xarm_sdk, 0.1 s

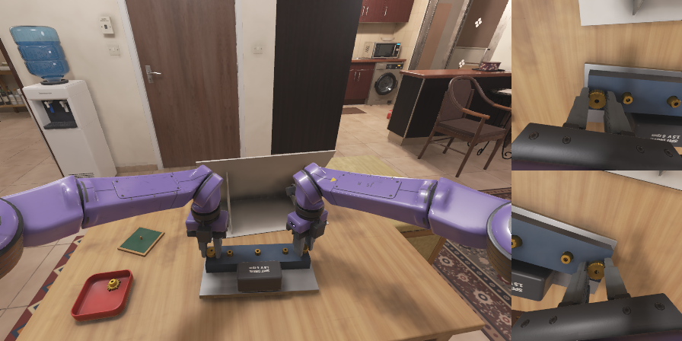R 569 -127 69, 0 0 -100, 54 -84 0, 26. L 555 121 69, -1 0 -100, -4 -100 0, 26. Base. Camera 125 0 569, 86 0 -50, 0 -100 0
right.set_servo_cartesian([569.3, -127.0, 69.0, -180.0, -0.1, 32.7])
right.set_gripper_position(238)
left.set_servo_cartesian([555.2, 120.9, 69.2, -179.9, 0.6, -2.5])
left.set_gripper_position(239)
base.move(0.0, 0.0, 0.0)

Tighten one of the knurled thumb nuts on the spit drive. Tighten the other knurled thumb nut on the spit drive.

right.set_servo_cartesian([569.6, -127.3, 69.5, -180.0, -0.2, -5.8])
right.set_gripper_position(2)
left.set_servo_cartesian([555.4, 120.0, 69.6, -180.3, 0.3, -41.0])
left.set_gripper_position(2)
